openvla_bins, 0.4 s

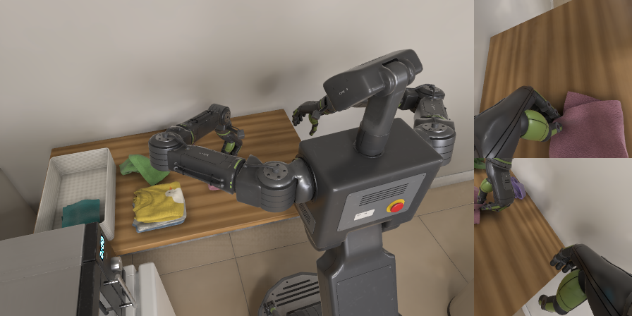R 253 -116 1301, -2 66 75, -68 -56 47, 58, tips 15 11 124, 21 83 125, 4 83 126, -12 84 121, -28 85 109. L -34 11 1318, -28 85 44, -68 15 -72, 0, tips 16 -36 126, 21 -52 126, 3 -48 126, -13 -48 122, -28 -49 109. Base. Camera 1863, -3 -71 -71

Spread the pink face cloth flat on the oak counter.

123 131 127 129 124 125 133 128 133 128 128 124 128 128 124 128 128 124 128 128 124 128 128 126 126 131 129 126 0 128 128 128 128 128 128 128 128 128 128 128 128 128 128 128 128 128 128
